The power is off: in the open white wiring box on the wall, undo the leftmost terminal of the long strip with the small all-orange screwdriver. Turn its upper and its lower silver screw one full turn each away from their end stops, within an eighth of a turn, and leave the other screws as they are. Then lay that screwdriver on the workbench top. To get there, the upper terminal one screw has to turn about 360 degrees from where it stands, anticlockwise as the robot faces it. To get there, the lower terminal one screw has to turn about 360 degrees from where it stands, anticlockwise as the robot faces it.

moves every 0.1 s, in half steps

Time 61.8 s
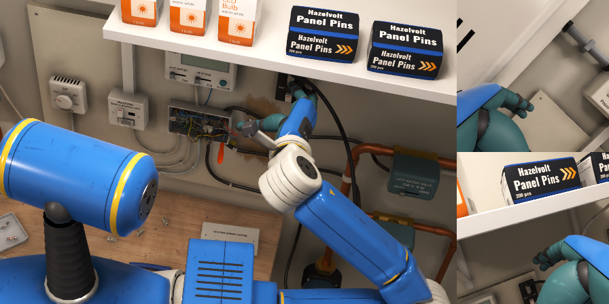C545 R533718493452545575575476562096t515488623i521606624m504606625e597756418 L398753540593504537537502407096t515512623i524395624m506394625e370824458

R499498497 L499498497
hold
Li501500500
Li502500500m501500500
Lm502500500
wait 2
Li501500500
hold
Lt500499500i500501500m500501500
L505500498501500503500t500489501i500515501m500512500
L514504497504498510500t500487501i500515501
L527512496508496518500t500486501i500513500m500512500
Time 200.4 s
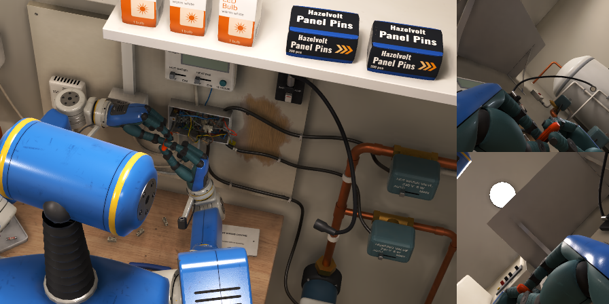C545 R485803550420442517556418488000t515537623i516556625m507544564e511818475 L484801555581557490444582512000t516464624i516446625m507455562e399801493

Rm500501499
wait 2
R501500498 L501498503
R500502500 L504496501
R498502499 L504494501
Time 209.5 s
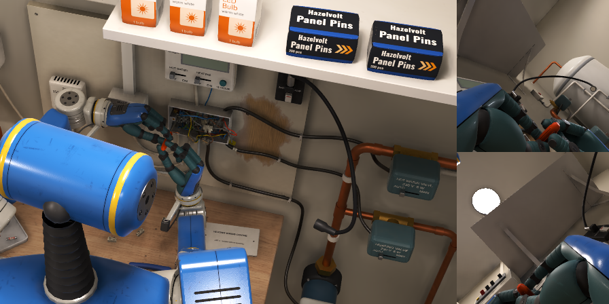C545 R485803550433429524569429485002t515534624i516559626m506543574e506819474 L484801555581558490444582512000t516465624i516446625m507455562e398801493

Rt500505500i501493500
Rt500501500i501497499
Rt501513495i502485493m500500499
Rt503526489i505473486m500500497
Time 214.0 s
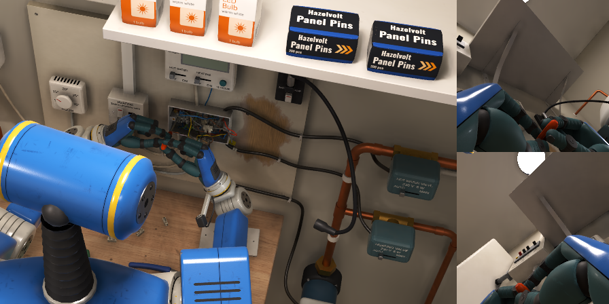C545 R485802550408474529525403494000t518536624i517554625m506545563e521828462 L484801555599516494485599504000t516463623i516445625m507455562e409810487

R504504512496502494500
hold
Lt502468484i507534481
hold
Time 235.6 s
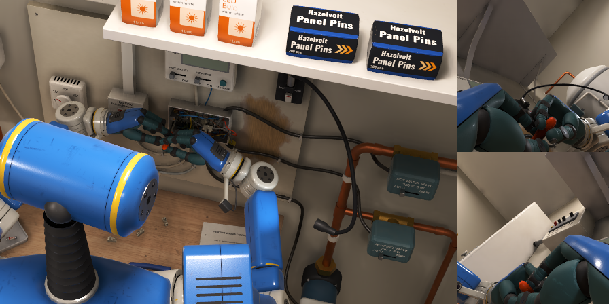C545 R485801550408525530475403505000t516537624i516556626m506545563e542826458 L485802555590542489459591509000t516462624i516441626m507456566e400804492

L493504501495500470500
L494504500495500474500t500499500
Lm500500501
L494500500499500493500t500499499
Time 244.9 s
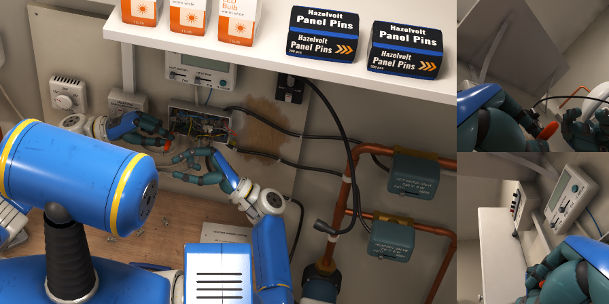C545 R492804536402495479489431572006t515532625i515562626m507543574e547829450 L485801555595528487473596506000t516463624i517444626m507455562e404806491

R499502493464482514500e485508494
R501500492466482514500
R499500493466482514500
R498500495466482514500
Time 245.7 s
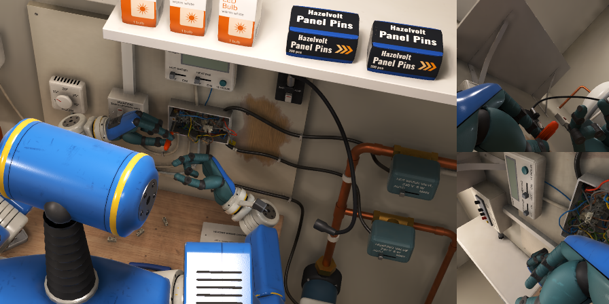C545 R493804534414462465477467592006t515532625i515562626m507544574e543831447 L485801555595528488473596506000t516463624i517444626m507455562e404806491

R500498500468480515500e483506500
R499498502468480515500
R499500502466480514500
R499500504466480514500e484506498
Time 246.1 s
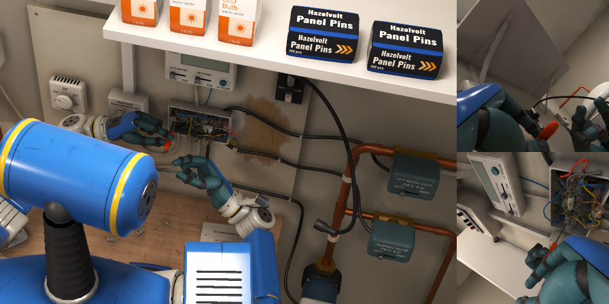C545 R494803534424446465467485593006t515532625i515562626m507544574e541832446 L485801555595528487473596506000t516463624i517444626m507455562e404805491

R499502504466480514500
R498502506468480515500
R498502506468480515500
R498502506468480515500e482506501
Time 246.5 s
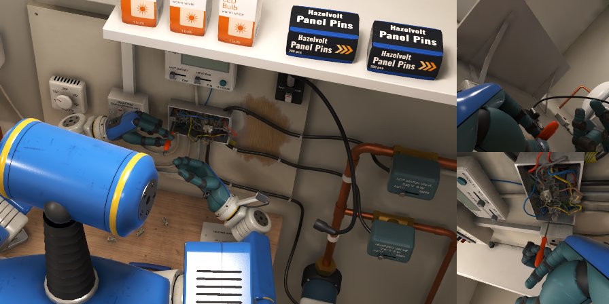C545 R494803535435431468455501589006t515532625i515562626m507544574e539833446 L485801555595528487473596506000t516463624i517444626m507455562e404805491

R497502507466478514500
R496504509468478515500
R496504509468478515500e492500503 Lt502467483
R494504509468478515500e480504503
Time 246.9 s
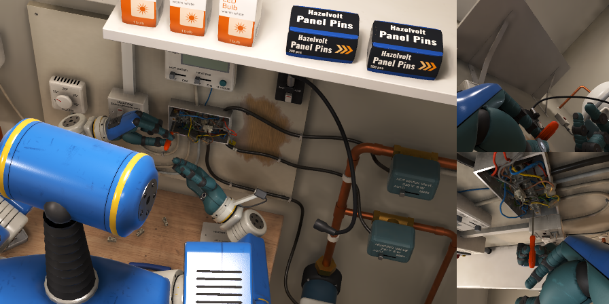C545 R494804537447419476441515580006t515532625i515562626m507544574e537834446 L485801555595528487473596506000t516463624i517444626m507455562e404806491

R494504509468478515500e478506500
R494506510468478515500
R493506512468478515500
R493506512468478515500
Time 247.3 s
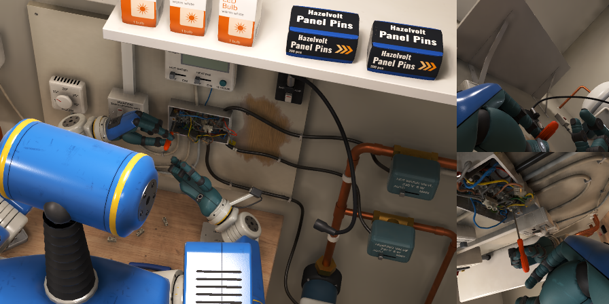C545 R493805540459410488428524566006t515532625i515562626m507544574e534835446 L485801555595528487473596506000t516463624i517444626m507455562e404806491

R491508511471478514500
R491508511470478516500
R489508511470478516500e488500504
R487508512468478515500e480502503
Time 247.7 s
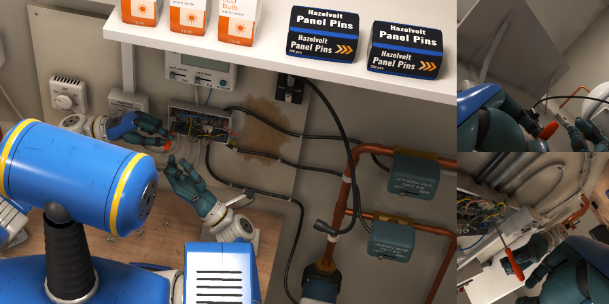C545 R492807543470405502417527549006t515532625i515562626m507544574e533834446 L485801555595528487473596506000t516463624i517444626m507455562e404806491

R485508511468476515500e481502503
R483508510471476514500e489500506
R485508511473480513500e495498507
R483506510478482513500e496498509
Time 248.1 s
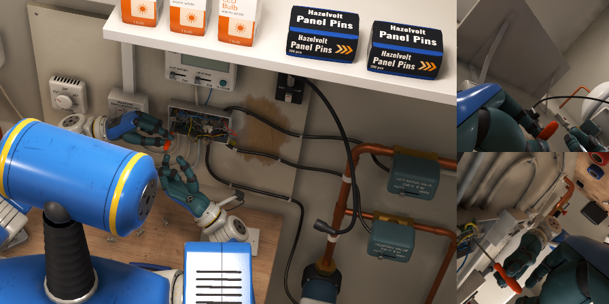C545 R489809545478404517408526530006t515532625i515562626m507544574e531835447 L485801555595528487473596506000t516463624i517444626m507455562e404805491

R483504510480484511500
R485502509484488509500
R491502507489492506500
R494500504
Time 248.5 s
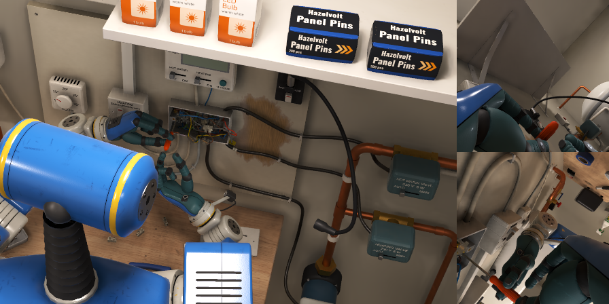C545 R487809547482405524405523521006t515532625i515562626m507544574e530835448 L485801555595528487473596506000t516463624i517444626m507455562e404806491

R497500501497498501500
hold
hold
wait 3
R499500502
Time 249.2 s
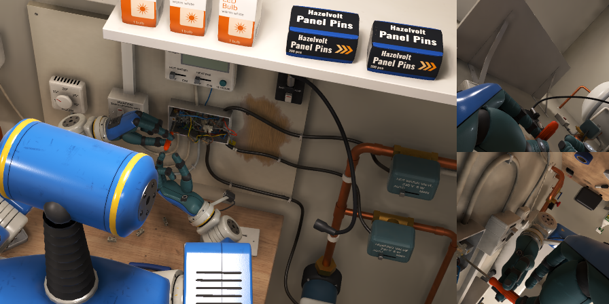C545 R487809547482405525405523520006t515532625i515562626m507544574e530835448 L485801555595528487473596506000t516463624i517444626m507455562e404806491

hold
hold
R498498499
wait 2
R499490502
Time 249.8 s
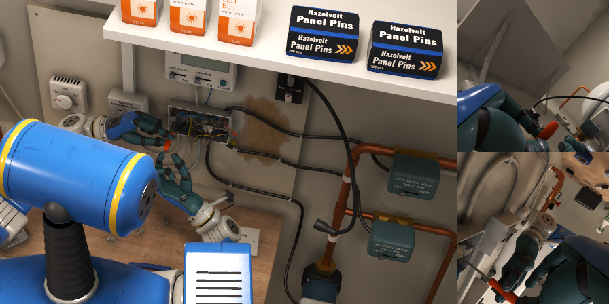C545 R486810548482405525405523520006t515532625i515562626m507544574e529834448 L485801555595528487473596506000t516463624i517444626m507455562e404806491

R499482504
R498476506
R498476506
R498476506
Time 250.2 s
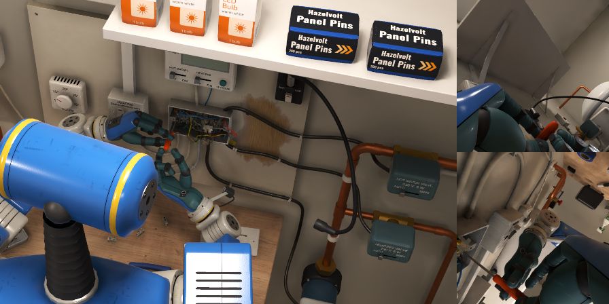C545 R486806548482405525405523520006t515532625i515562626m507544574e530834448 L485801555595528487473596506000t516463624i517444626m507455562e404806491

R499480504
R499484504
R499488502
hold
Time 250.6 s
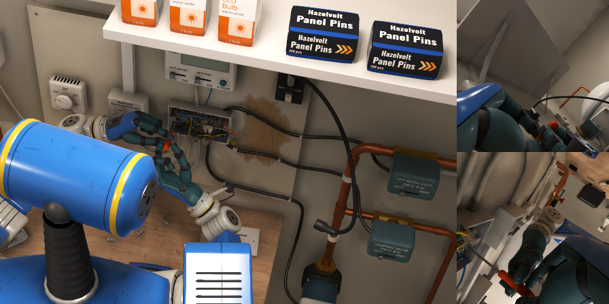C545 R486803549482405525405523520006t515532625i515562626m507544574e530834449 L485801555595528487473596506000t516463624i517444626m507455562e404806491

hold
hold
R498500499 Lt501467483
R498502499
hold
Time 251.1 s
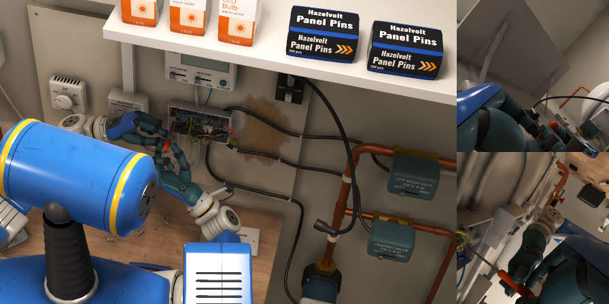C545 R486803549482405525405523520006t515532625i515562626m507544574e530834449 L485801555595528487473596506000t516463624i517444626m507455562e404806491

hold
hold
Rt500506500i501494500
hold
R500496500t500506500i501494500
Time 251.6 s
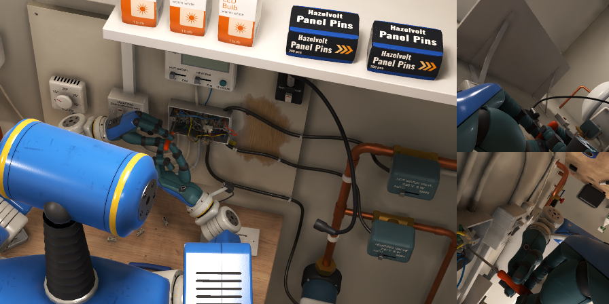C545 R486803549482405525405523520001t515535625i516558626m507544574e530834449 L485801555595528487473596506000t516463624i517444626m507455562e404806491

Rt500502499i500497499
Rt501508497i501491497m500500499
Rt501515494i502485494m500500497
Rt502519493i504481492
Rm500500497
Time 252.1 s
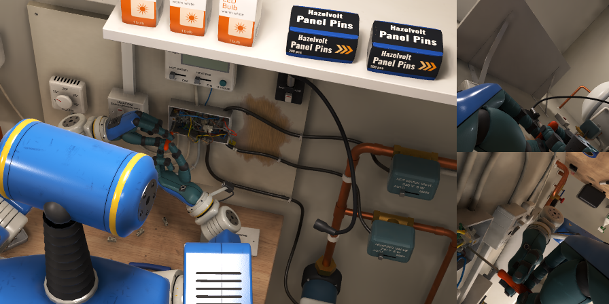C545 R485803549482405525405523520000t515537624i517557626m507544572e530834449 L485801555595528487473596506000t516463624i517444626m507455562e404806491

Rm500500497
Ri500482492m500500497
Rm500500497
hold
Rm500500497
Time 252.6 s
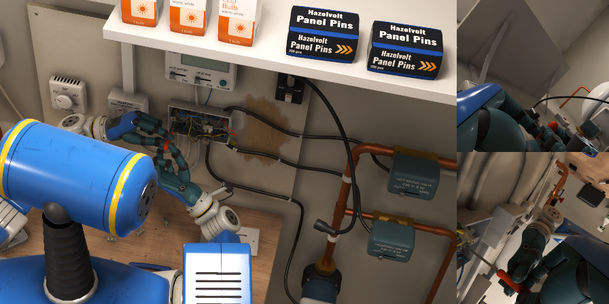C545 R485803549482405525405523520000t516537624i519557626m507544568e530834449 L485801555595528488473596506000t516463624i517444626m507455562e404806491

hold
Rm500500497
hold
hold
Rm500501499
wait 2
L500498500
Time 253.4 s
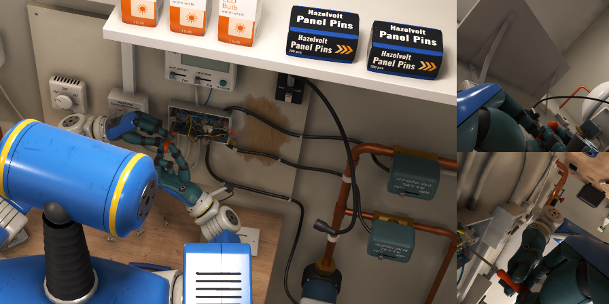C545 R485803549482405525405523520000t516537624i518557626m507545563e530834449 L485801555595528488473596506000t516463624i517444626m507455562e404806491

hold
hold
hold
Rt502518493 L500498500
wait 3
Rt503522491i502477490 Lt501476490i505526487
R503498503t504532484i504468482 Lt500493498i501508498
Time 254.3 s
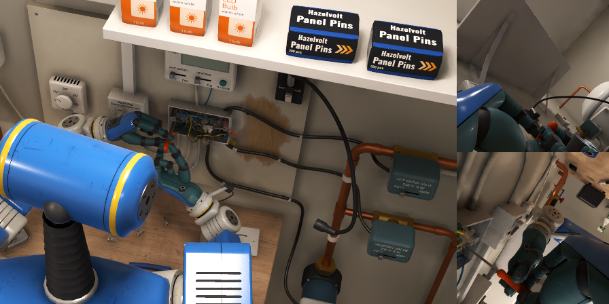C545 R485803549482405525405523520000t516537624i518557626m507545563e530834449 L485802555595528488473596506000t515463624i516444626m507455562e404806490

Rt505533483i506467481 Lt500501500i500499500
R501498503t506534483 Lt500503500i500497500
Lt500505499i500495499m500500501
Lt499505500i499495499m500500502
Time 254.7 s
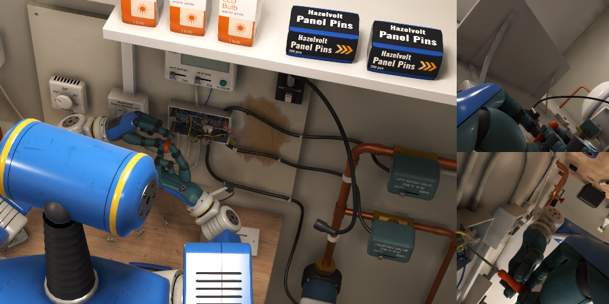C545 R486803549482405525405523520000t516538624i516556625m507545563e530834449 L485802555595528488473596506004t515466624i516440626m507455563e404806491

Lt499503500i499497499m500502507
Lt500501501m500503506
Li500501500m500501507
R501498503 Lt500499500
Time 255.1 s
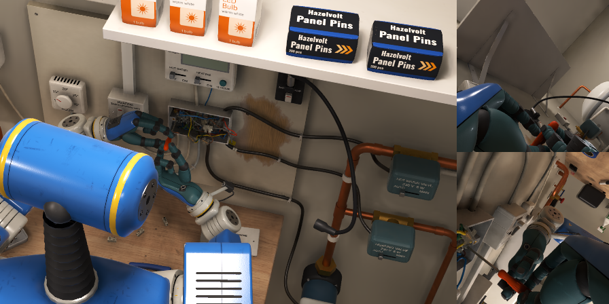C545 R486803549482405525405523520000t516538624i516556625m507545563e530834449 L485801555595528488473596506007t515469624i515437625m507457570e404806491

L500496500m499499504
L498496499
L498496499499500502500m500500502
L499496497501498507500m500500501
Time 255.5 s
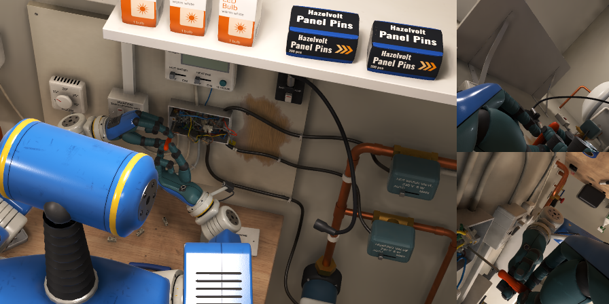C545 R486803549482405525405523520000t516538624i516556625m507545563e530834449 L484801555595528488472596506006t515468624i516438625m506457573e404806491

L501494498503498514500
L501494498506498524500
L503494499507498531500
L503492497509496536500
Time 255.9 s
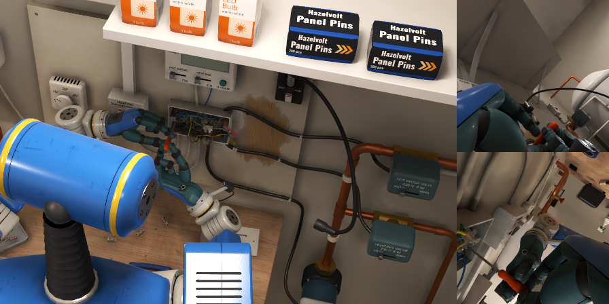C545 R486803549482405525405523520000t516538624i516556625m507545563e530834449 L485801555590542490459591509006t515468624i516438625m506457574e399805491

L503490497510496539500
L503492497510496539500
L503492499510498539500
L505492498510498539500e471450523
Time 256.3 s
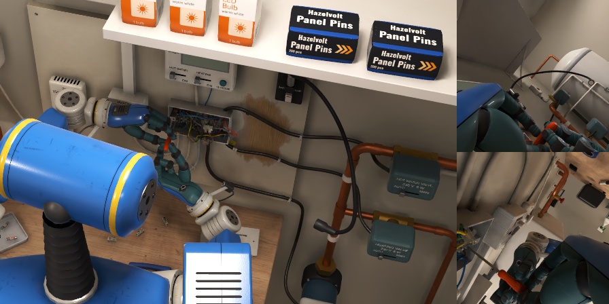C545 R486803549482405525405523520000t516538624i516556625m507545563e530834449 L485801554577564496437577513006t515468624i516438625m506457574e392799494

L506492496510498539500
R501498503 L506494496510498539500
L506494496510498539500
L505494498510498539500
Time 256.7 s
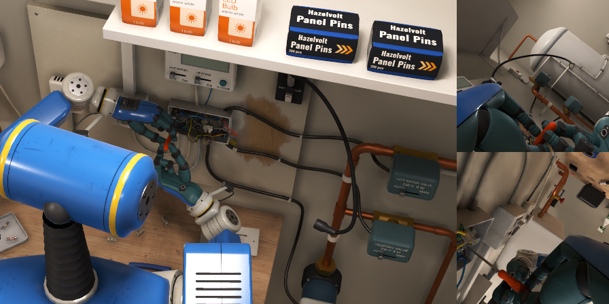C545 R485803549482405525405523520000t516538624i516556625m507545563e530834449 L485800554558582502419556517006t515468624i516438625m506457574e388789498

L505494498511498537500
L505494498510498534500
L505496498509498532500
L505496498507500526500
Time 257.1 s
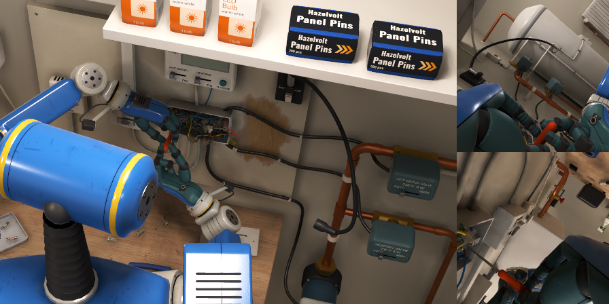C545 R485803549482405525405523520000t516538624i516556625m507545563e530834449 L485800554537593509408535519006t515468624i516438625m506457574e388779502

L505496498507500520500
L503498499503500514500
L502498501503500510500
hold
